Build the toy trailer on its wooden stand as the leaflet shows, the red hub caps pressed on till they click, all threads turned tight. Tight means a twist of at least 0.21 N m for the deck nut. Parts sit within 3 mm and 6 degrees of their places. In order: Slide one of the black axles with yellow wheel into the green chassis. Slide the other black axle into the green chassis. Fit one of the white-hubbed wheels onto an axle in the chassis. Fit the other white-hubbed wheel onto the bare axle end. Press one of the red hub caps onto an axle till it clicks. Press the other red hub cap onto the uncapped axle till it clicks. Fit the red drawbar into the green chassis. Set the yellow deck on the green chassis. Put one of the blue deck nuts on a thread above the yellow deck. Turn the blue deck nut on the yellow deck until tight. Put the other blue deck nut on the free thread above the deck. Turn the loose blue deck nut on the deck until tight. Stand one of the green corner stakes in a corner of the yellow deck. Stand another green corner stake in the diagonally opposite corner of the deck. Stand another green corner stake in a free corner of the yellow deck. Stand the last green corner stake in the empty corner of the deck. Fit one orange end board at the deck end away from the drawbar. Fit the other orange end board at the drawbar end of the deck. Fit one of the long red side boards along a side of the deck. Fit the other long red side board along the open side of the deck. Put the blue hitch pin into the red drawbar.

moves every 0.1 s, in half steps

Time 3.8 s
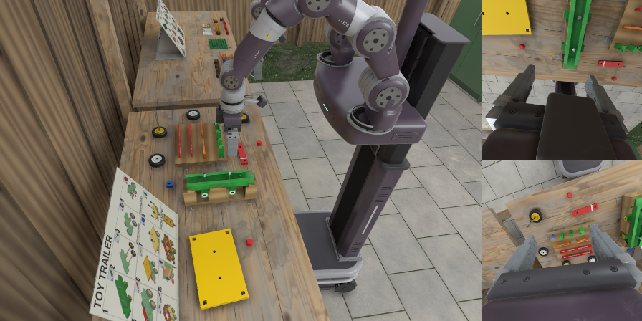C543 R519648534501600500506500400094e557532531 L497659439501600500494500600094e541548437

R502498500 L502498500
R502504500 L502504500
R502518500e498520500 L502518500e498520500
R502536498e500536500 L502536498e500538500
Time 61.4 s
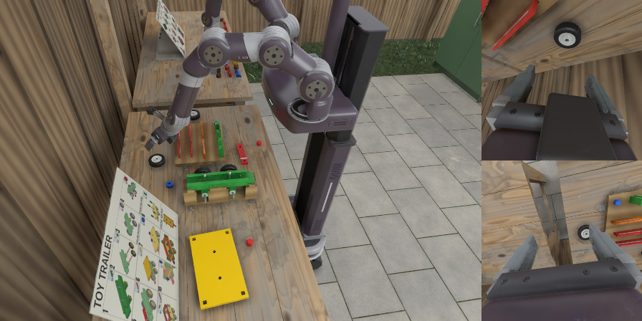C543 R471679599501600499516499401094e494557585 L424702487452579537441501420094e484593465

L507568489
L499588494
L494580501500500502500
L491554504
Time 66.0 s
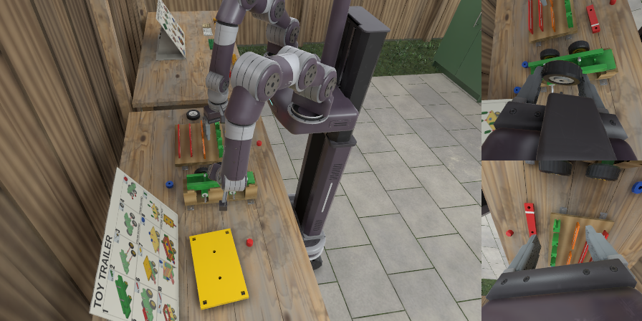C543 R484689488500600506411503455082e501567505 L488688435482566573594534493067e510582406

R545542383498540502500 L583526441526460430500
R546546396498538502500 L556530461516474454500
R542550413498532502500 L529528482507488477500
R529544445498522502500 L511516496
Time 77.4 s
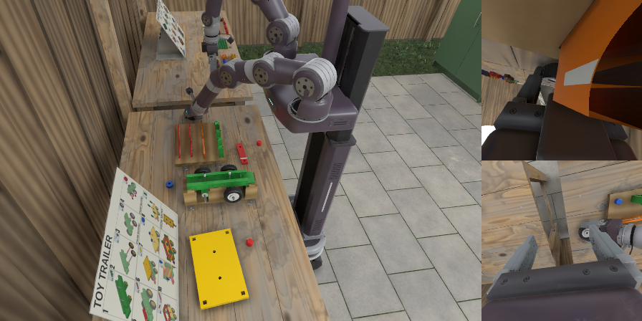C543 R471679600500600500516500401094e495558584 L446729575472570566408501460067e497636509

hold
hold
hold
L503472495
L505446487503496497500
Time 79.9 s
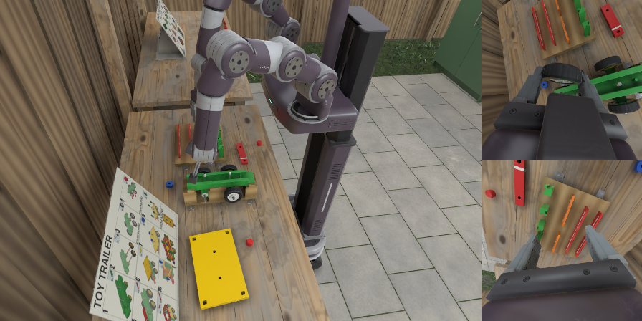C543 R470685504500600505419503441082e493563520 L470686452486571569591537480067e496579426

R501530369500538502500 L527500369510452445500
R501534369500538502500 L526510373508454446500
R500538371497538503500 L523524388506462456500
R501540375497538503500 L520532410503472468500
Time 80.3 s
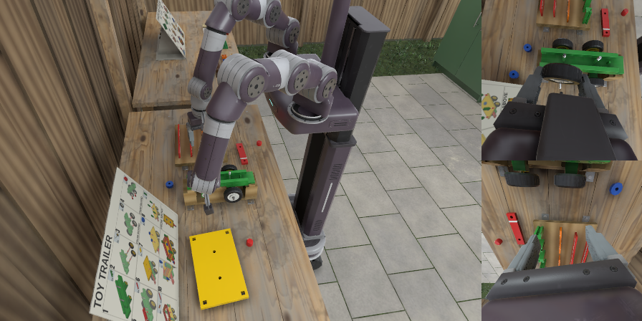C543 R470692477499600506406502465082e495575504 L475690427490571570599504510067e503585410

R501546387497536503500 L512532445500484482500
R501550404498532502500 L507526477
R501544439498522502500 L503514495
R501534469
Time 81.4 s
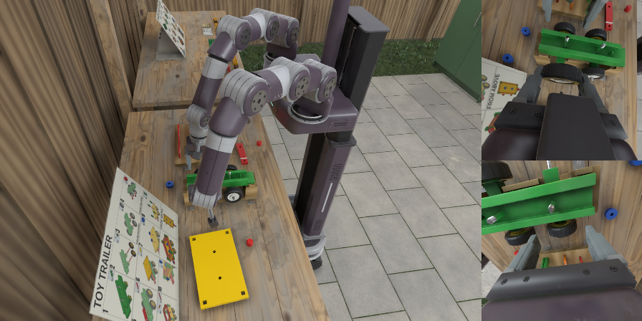C543 R469703459499600506401500484082e497593492 L476694422490572569599499515067e504591405

R501498506 L501498506
hold
hold
hold
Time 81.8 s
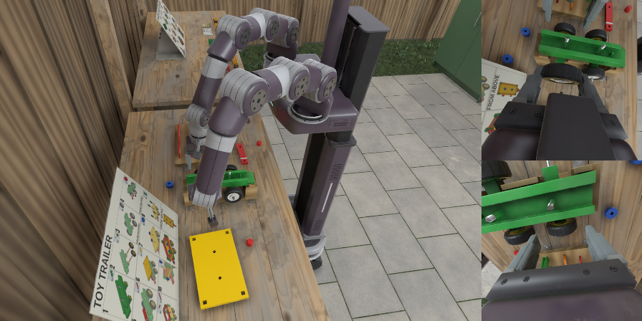C543 R469703460499600506401500484082e497593493 L476695422491572569599499515067e504591406

R502518502
R501538504
R503550507
R501548504
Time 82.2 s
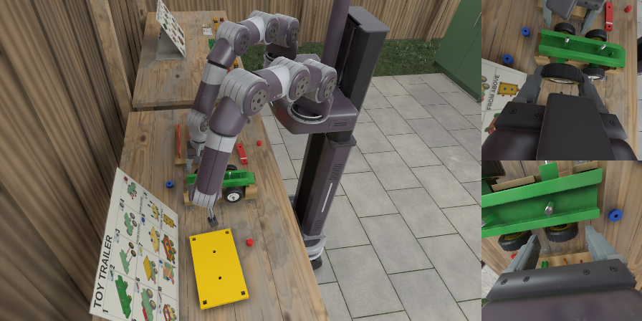C543 R469710460499600506401500484082e496598492 L476695422490572569599499515067e504591406

R501542504
R501534504 L502500502
R502526502 L502520498
R502518502500502502460 L503542497
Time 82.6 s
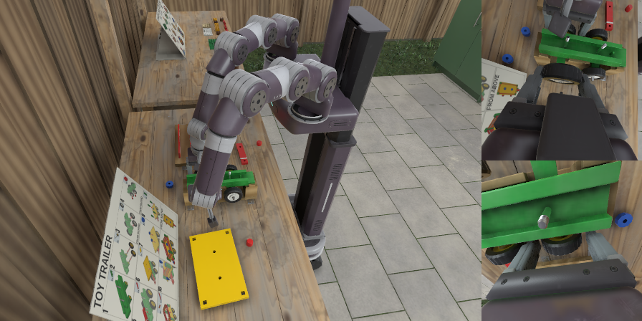C543 R469717461499600506401500484082e495605491 L475695422490572569599499515067e504593405

R502510502500502502460 L503562495502498500500
R502502502500500500460 L501570494
R502500502500498500490 L503568497
R502500502500500500490 L502556500
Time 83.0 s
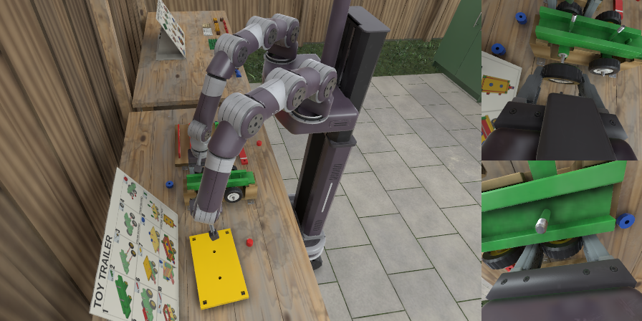C543 R469719461499600506401500484067e495606491 L476710421490571570599499515067e503607403

R502500502500500500490 L501542504
L501530506
L500518510
L499510514
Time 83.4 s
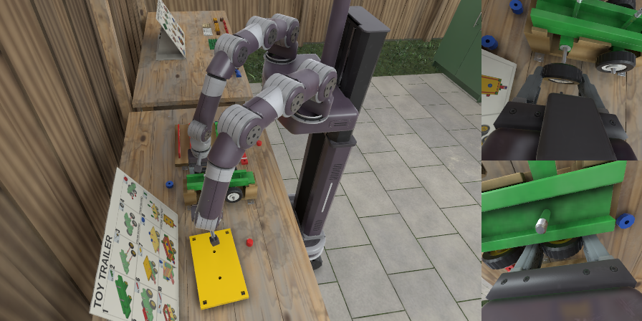C543 R469719461499600506401500485067e495606491 L476717422490571570599499515067e502613403

L498502516
L498498516
hold
L501498506
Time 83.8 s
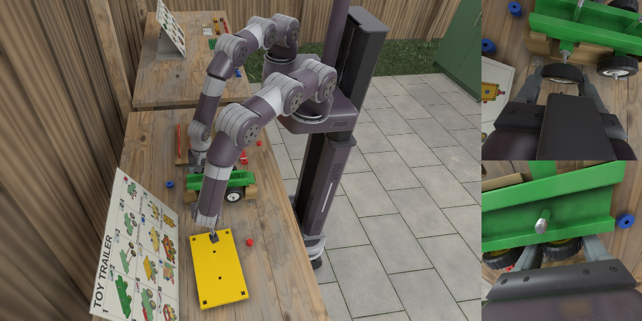C543 R469719460499600506401500485067e495606491 L475718424490571569599499515067e501613404

hold
hold
L501498515
L499498524
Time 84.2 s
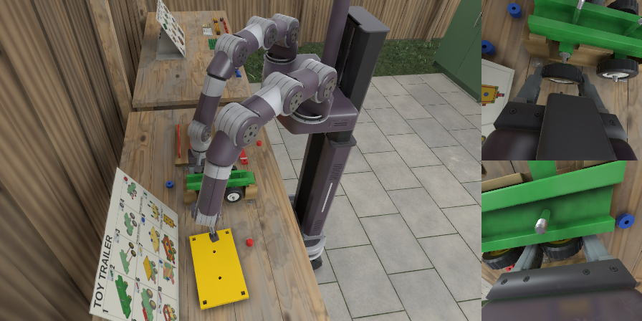C543 R469719460499600506401500485067e495606491 L475718425490571570599499515067e501613405

L497496530
L497496530
L497496524
L498498518
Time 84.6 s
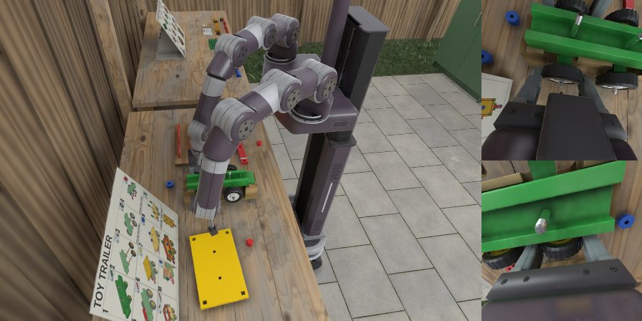C543 R469719460499600506401500485067e495606491 L474718431490571569599499515067e499612407

hold
L501498506
hold
hold
R503500503500500500515 L502498502500500500515
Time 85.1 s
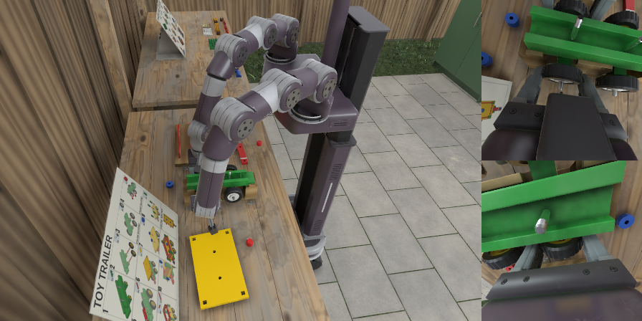C543 R469719460499600506401500485067e495606491 L474718432490571569599499515067e498612408

hold
hold
hold
R502494502 L502494498
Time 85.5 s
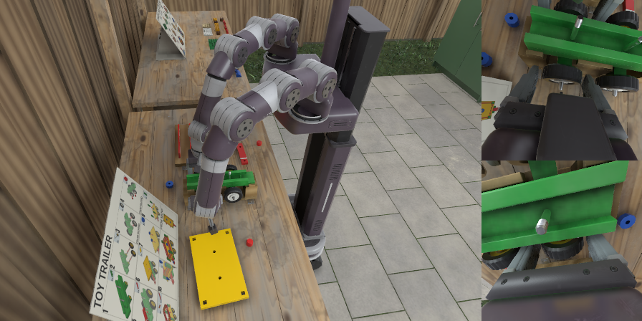C543 R469719461499600506401500485082e495606491 L474718432490571570599499515082e498612408

R502474502 L506478483
R502452500500500500512 L507458467500500500474
R500436498 L509438461
R502432502 L509422467
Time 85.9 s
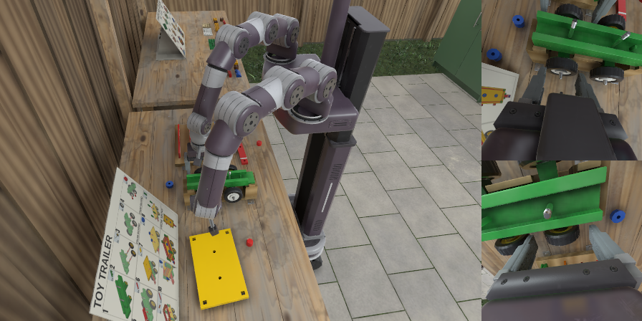C543 R469709460499600506401500485094e496599491 L475709425490571570599499516056e501606405

R499426524 L514398483
R495426550 L522382501501498496500
R488434581 L536384533503482478500
R485448603 L547402564504466456500
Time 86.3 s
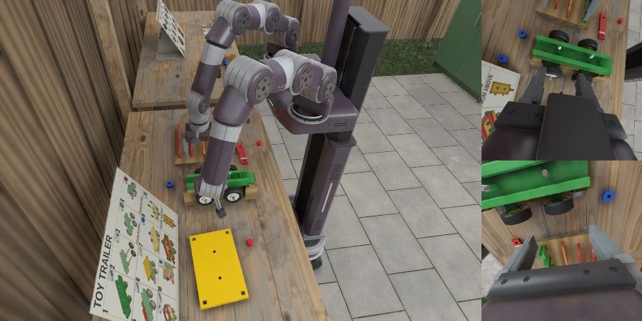C543 R468697469499600506401500485094e496584498 L479689426490572569598494521056e506585407

R484462615 L555436592504450435500
R484472619 L560468608505440423500
R483480621 L561496614504434417500
R484486619 L558512616502434416500
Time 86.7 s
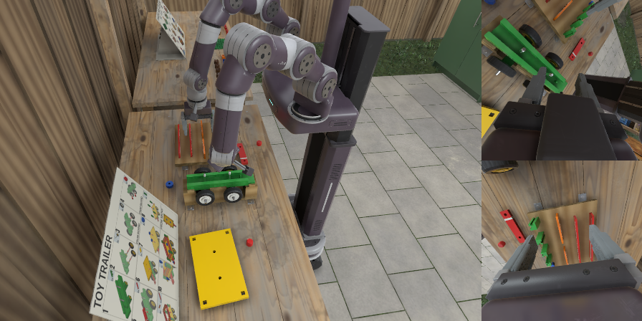C543 R464690496499600505401500485094e491572511 L492681449500573568559445559056e506572418

R485496611 L558526616500434416500
R487502595 L558536616496434417500
R491504570 L558544616492434418500
R494504544 L556550615489436420500
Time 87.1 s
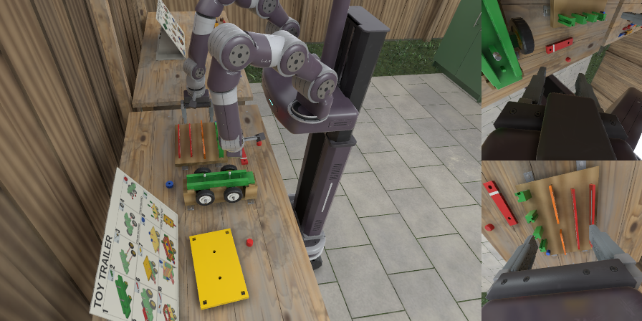C543 R462690513499600506401500484094e487569522 L503689472511573568489433573056e496576429

L557556613489436422500
R500500508500500500500 L557560611488438426500
R502500502 L556564607486440427500
L553568604483444431500
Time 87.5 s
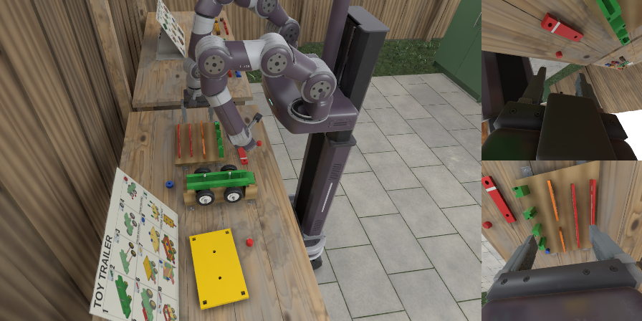C543 R462691514500600506401500485094e486569524 L514702494521571568430463561056e484592449

L551572604481448436500
L548572599484454443500
L539562581489466459500
L530550560491478475500
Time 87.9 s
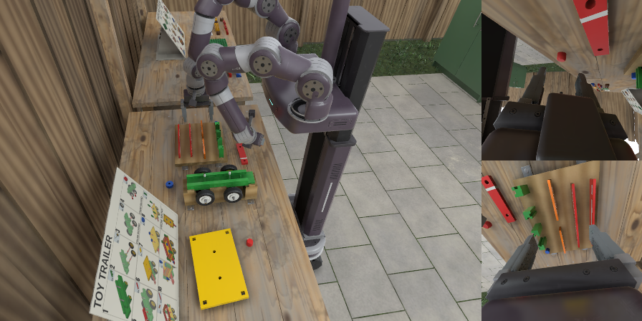C543 R461691515500600506401500485094e486569524 L522714511527569567409496541056e482609478

L520534537496488489500
L514522522
L506512510
L503504503
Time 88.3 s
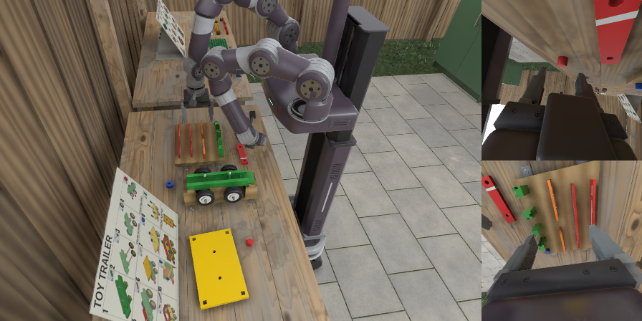C543 R461691514500600506401500485094e486569524 L524720517527569567407501537056e484615486

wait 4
R502498498
L502500498
hold
hold
hold
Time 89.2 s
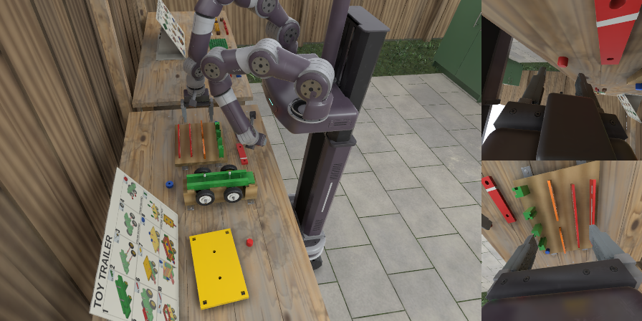C543 R462691514500600506401500485094e486569524 L525720517527569567407501536056e484616486

L505514515
L512530529
L515534534
R502498500 L514530530
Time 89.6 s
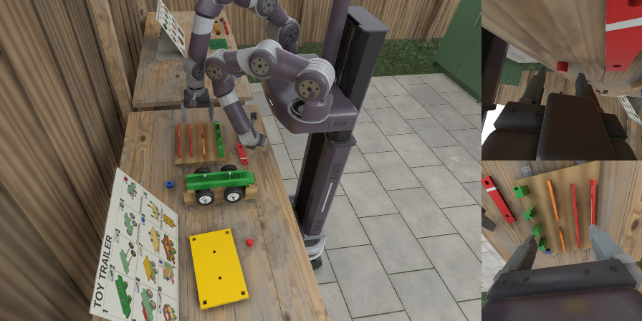C543 R462691514500600506401500485094e486569524 L526725521527569567407501537056e487620493

L509524523
L509516516
L505508507
L503502503
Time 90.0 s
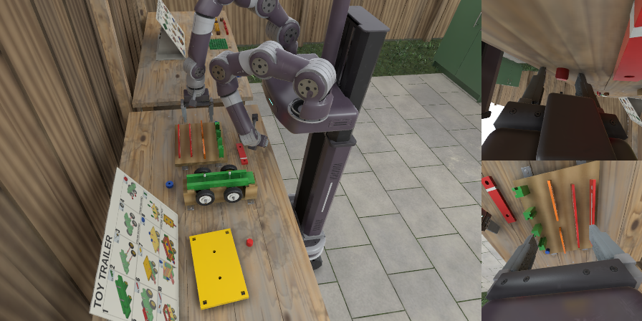C543 R462691514500600506401500485094e486569524 L528729525527569567407501537056e490624498

hold
hold
hold
L500500500500500500460
L500500500500500500460
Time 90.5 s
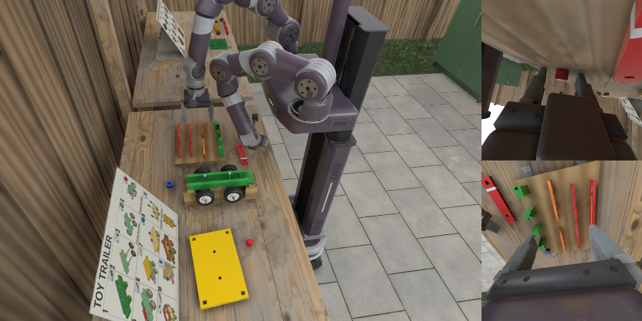C543 R462691514500600506401500485094e486569524 L527729525527569567407501536038e490624498

L502498498500500500460
L504498499500500500477
hold
hold
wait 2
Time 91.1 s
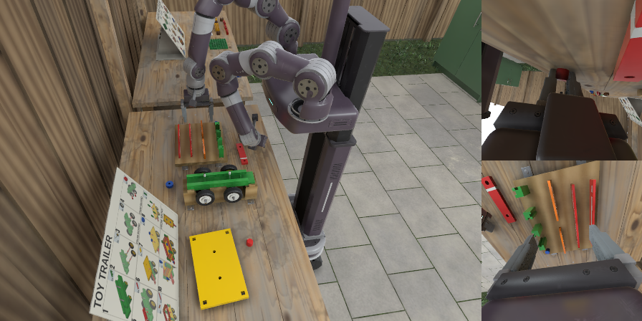C543 R462691514500600506401500485094e486569524 L528729525527569567407501536022e490624498

L502476500503504505500
L498448498508510512500
L480424487522520531500
L459412472534530551500
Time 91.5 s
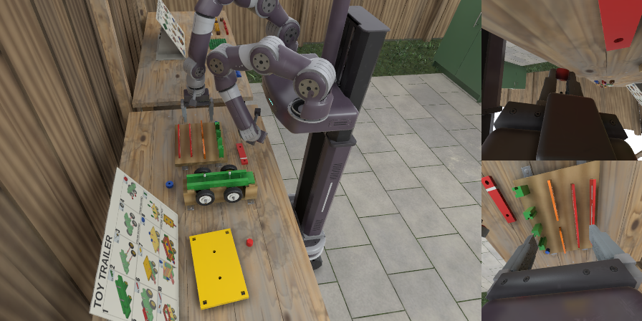C543 R462691514500600505401500485094e486569524 L526720524525568570410489543022e488617495

L437412453537530564500
Re500502500 L422420437532524569500e460450358
L416432428525518569500
L416442420519516572500
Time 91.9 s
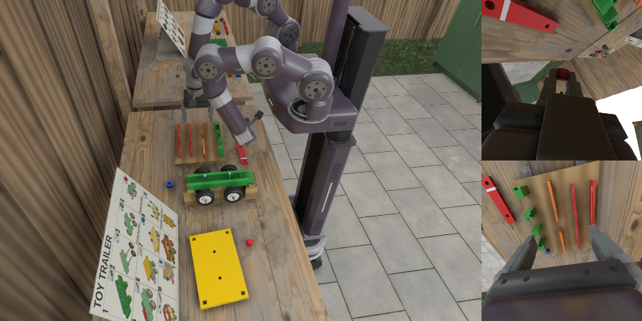C543 R461691514500600506401500485094e486569524 L510703513508558581436441549022e481605467

L419450412510518572500
L423456405504520573500
L428462400498522571500
R503496497500500500488 L436466393494526572500
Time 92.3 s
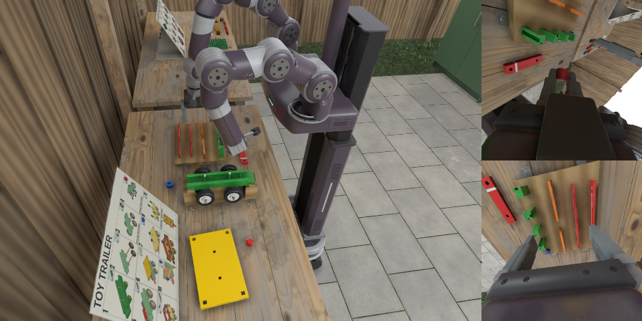C543 R462691514500600506401500485094e486569524 L493693491489553584487415552022e485596440

R504478480 L441472388488530573500
R507462459 L448478384482534572500
R513468423 L457484382478540571500
R518486391 L462490379476544569500
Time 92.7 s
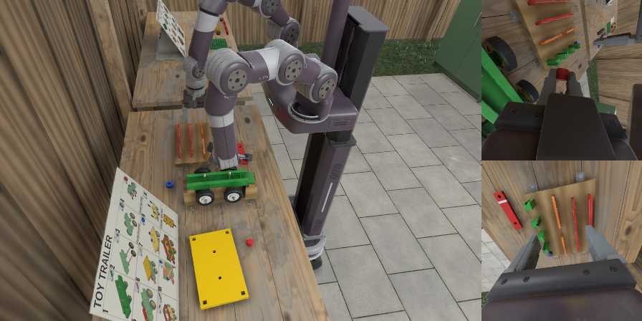C543 R463685502499600506401500485082e490567520 L482689467483556581543430557022e494588422

R522508374 L467498374475548566500
R521520371 L473504373471552563500
R520532373 L479512374470554561500
R521540380 L485518376468556559500
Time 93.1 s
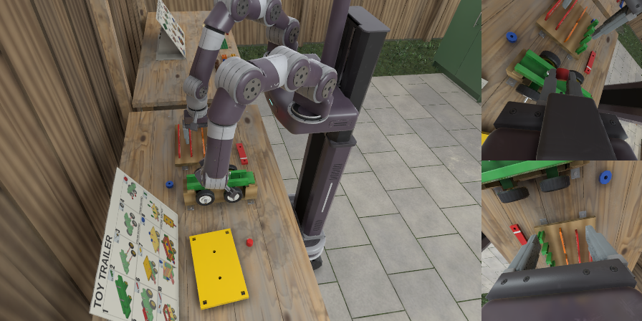C543 R466689479499600507401500485082e495575504 L477690444485562577582464545022e501588412

R520552394 L491530385470556551500
R516560411 L496538401472550543500
R510554447 L498536436481534529500
R505540477 L499530469489516514500
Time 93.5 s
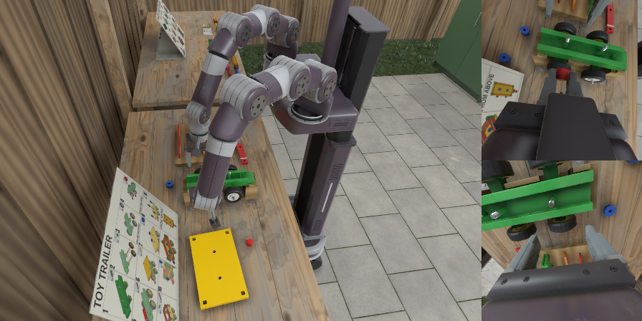C543 R469700460499600507401501485082e497591493 L476697424490570570598497518022e504594406

R503522497 L500516490
L500504498
hold
L502498502500502500500
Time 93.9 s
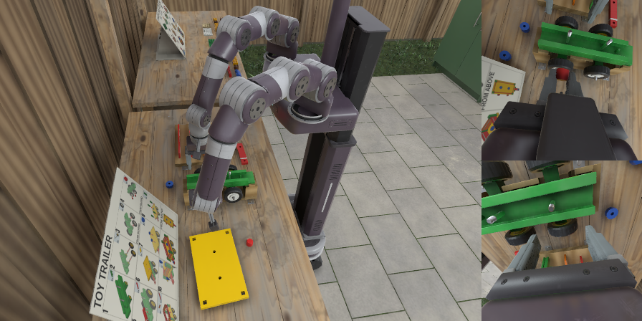C543 R470703460499600506401500485082e497593493 L476700422490572569599499516022e504596405

R500498500
hold
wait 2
R503498505
L502496502
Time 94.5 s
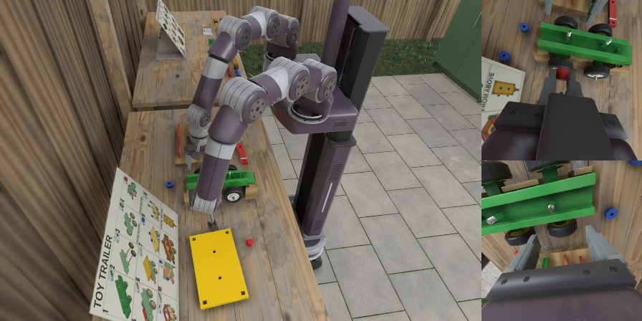C543 R470703459499600506401500485082e497593493 L476700422490572569599499515022e504596405

R501498504
hold
hold
hold
R502518502 L502522500
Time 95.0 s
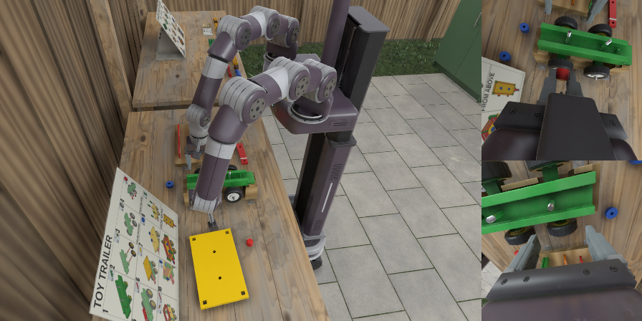C543 R469703460499600506401500485082e497593493 L475699422490572569599499515022e504596405

R501538504 L503546497
R501550504 L503562495
R501548504 L501562494
R501542504 L502554498
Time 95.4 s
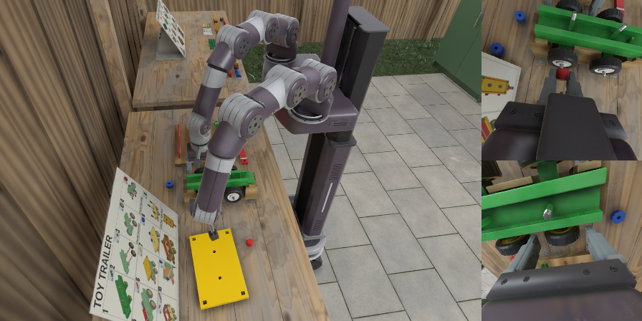C543 R469712460500600506401500485082e496601492 L476711421491571570599499515022e503607403

R501534504500500502500 L503542503
R501526504 L502526509
R501518504 L500516510500498500500
L498506508
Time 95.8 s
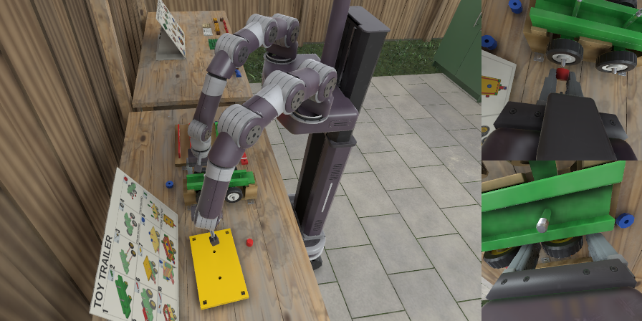C543 R469719461499600506401500485082e496606491 L476718422490571569599499515022e503614404

R502500502
hold
R502498500500498500460
R502498500500498500460
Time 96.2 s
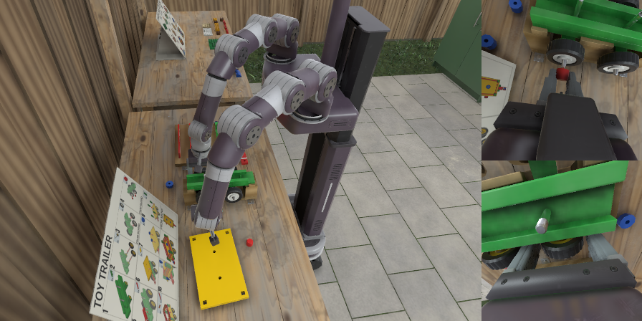C543 R469719461499600506401500484080e496606491 L476718422490571569599499516022e502614404

R502498502500500500460
R502498502500500500490
R502498502500500500490
R502498502500500500490
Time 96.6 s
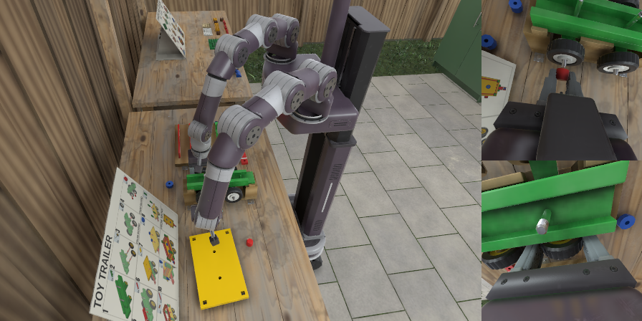C543 R469719461499600506401500484067e496607491 L476718422490571569599499516022e502614404

hold
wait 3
L503498503
L503498505
L501498506
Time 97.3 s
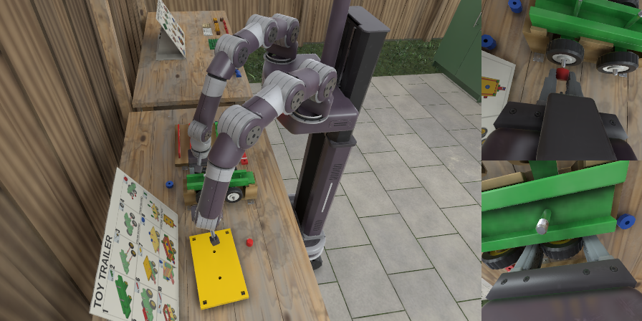C543 R469719461499600506401500484067e496607491 L476718422490571569599499516022e502614404

L500498508
L500498510498500500500
L499498512
hold
